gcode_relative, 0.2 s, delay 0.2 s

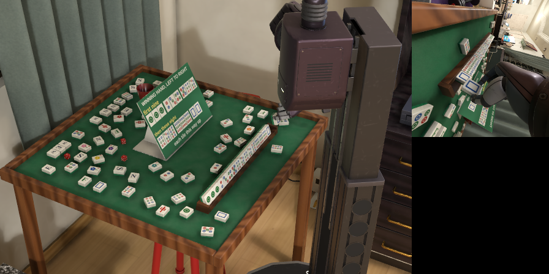R 37 -387 88, 69 -47 -55, 58 82 2, 13, tips 13 21 104, 13 56 105, 5 37 53, -8 35 47, -18 35 43. Base. Camera 476 1558 1367, -8 -82 -57, -100 10 0

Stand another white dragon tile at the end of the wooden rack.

G91 G1 X-0.5 Y0.3 Z-1.1 A0.0 B0.0 C0.0 S0.0
